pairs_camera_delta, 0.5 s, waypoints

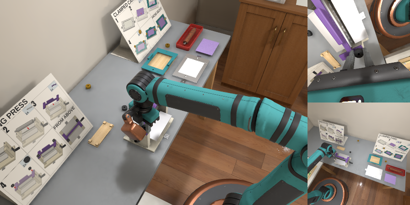R -35 97 1070, 1 67 75, 76 48 -44, 26. Camera 1795, -1 -67 -75

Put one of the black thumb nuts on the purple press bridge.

position x=+0 y=+3 z=+2 rotation rx=+0.2 ry=+14.2 rz=+16.0 grip=-26
